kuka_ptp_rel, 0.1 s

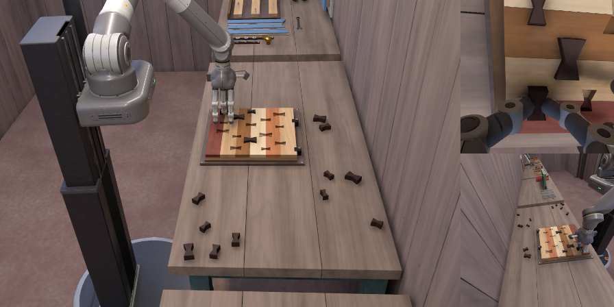R joints -85 65 -44 107 52 49 84, 388 362 57, -1 -7 -100, -8 -99 8, 7, tips 0 -16 176, 30 94 177, 0 15 177, -30 95 176. Torso joints 955. Base. Camera 419 -1309 1077, -1 80 -60, 100 -2 -4

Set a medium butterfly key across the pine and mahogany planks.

GRIP(0.0)
SET_thumb({thumb_x 0.0, thumb_y -1.6, thumb_z 0.9})
SET_middle({middle_x 0.0, middle_y 2.5, middle_z 0.6})
